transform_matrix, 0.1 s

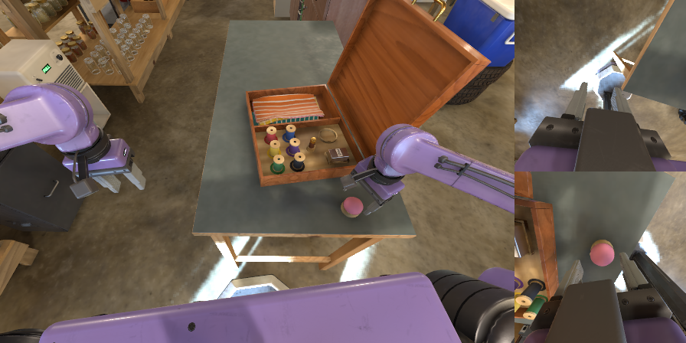R 330 -308 69, 0 0 -100, -93 -37 0, 70. L 389 255 162, 0 0 -100, 2 -100 0, 46. Base. Camera 119 -9 584, 53 -6 -84, -12 -99 0
right matrix: 0.371 -0.929 0.002 0.330 -0.929 -0.371 0.000 -0.308 0.001 -0.002 -1.000 0.069; gripper: 0.070
left matrix: 1.000 0.021 0.000 0.389 0.021 -1.000 -0.002 0.255 0.000 0.002 -1.000 0.162; gripper: 0.046
base: 0.000 0.000 0.000

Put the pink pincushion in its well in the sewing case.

right matrix: 0.371 -0.929 -0.002 0.327 -0.929 -0.371 -0.001 -0.306 0.000 0.002 -1.000 0.062
left matrix: 1.000 0.021 0.000 0.389 0.021 -1.000 -0.001 0.255 0.000 0.001 -1.000 0.162
